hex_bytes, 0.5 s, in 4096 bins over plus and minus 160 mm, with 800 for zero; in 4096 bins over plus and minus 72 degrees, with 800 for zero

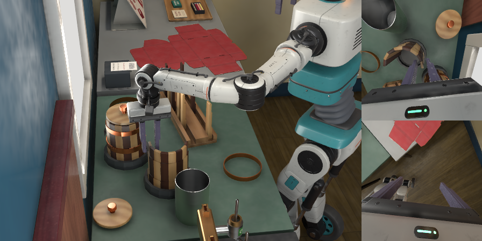R 462 809 2024, 0 100 0, 62 0 78, 128. L -95 967 1232, 0 100 0, -97 0 -23, 30. Base. Camera 1130, 0 57 82, 100 0 0

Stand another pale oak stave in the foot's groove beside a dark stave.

8008008008008008000007767505E17FD7FF919C40800800800
